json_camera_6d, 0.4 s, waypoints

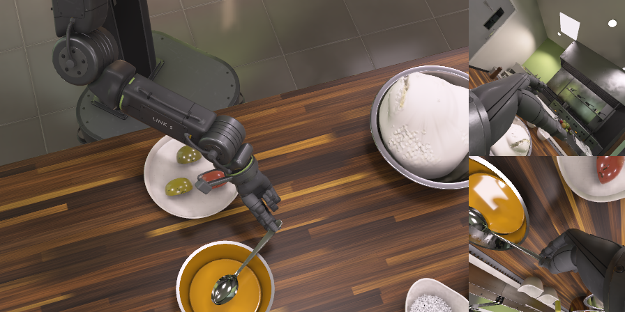R 74 134 1332, 60 79 -14, 1 16 99, 0, tips 14 35 104, 20 44 106, 5 43 105, -9 36 47, -18 35 43. L 300 -433 1273, -28 84 -46, -94 -16 29, 81, tips 13 10 103, 18 -89 104, 3 -89 105, -11 -90 102, -24 -88 86. Camera 1375, 2 -42 -91
{"right": {"position": [0.074, 0.134, 1.332], "rotation": [-0.803, 0.589, -0.088, 0.011, 0.162, 0.987], "gripper": 0.000, "thumb": [0.014, 0.035, 0.104], "index": [0.020, 0.044, 0.106], "middle": [0.005, 0.043, 0.105], "ring": [-0.009, 0.036, 0.047], "little": [-0.018, 0.035, 0.043]}, "left": {"position": [0.300, -0.433, 1.273], "rotation": [-0.166, -0.519, -0.839, -0.944, -0.162, 0.287], "gripper": 0.081, "thumb": [0.013, 0.010, 0.103], "index": [0.018, -0.089, 0.104], "middle": [0.003, -0.089, 0.105], "ring": [-0.011, -0.090, 0.102], "little": [-0.024, -0.088, 0.086]}}

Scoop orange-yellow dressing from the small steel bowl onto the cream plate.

{"right": {"position": [0.064, 0.148, 1.343], "rotation": [-0.772, 0.630, 0.084, 0.121, 0.015, 0.993], "gripper": 0.000, "thumb": [0.020, 0.076, 0.074], "index": [0.012, 0.018, 0.090], "middle": [0.003, 0.023, 0.091], "ring": [-0.008, 0.035, 0.047], "little": [-0.018, 0.034, 0.043]}, "left": {"position": [0.300, -0.434, 1.273], "rotation": [-0.166, -0.519, -0.839, -0.944, -0.162, 0.287], "gripper": 0.081, "thumb": [0.013, 0.010, 0.103], "index": [0.018, -0.089, 0.104], "middle": [0.003, -0.089, 0.105], "ring": [-0.011, -0.090, 0.102], "little": [-0.024, -0.088, 0.086]}}
